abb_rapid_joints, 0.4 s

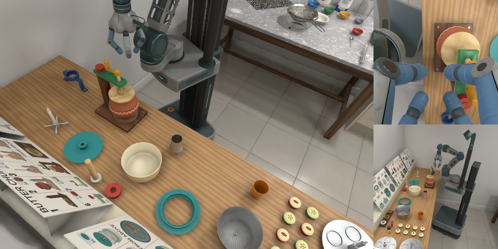R joints -26 10 -43 126 1 96 39, 335 105 339, 1 1 -100, 91 -42 1, 39, tips 0 -29 158, 29 0 157, 0 29 157, -29 0 157. Torso joints 583. Base. Camera 676 874 921, -42 -46 -79, -80 60 7
MoveAbsJ [-25.7,10.4,-43.1,126.3,1.3,96.2,38.6], vmax, fine, tool0;
g_MoveTo 38.6;
Set_thumb [0.0,-28.9,157.6];
Set_index [28.5,0.0,157.3];
Set_middle [0.0,28.6,157.5];
Set_ring [-28.5,0.0,157.4];
Set_torso [583.0];
Set_base [0.0,0.0,0.0];

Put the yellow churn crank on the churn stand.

MoveAbsJ [-25.5,10.7,-44.1,128.6,0.9,95.4,38.6], vmax, fine, tool0;
Set_thumb [0.0,-28.8,157.9];
Set_index [28.3,0.0,157.5];
Set_middle [0.0,28.9,157.6];
Set_ring [-28.9,0.0,157.6];
Set_base [0.1,0.0,0.0];
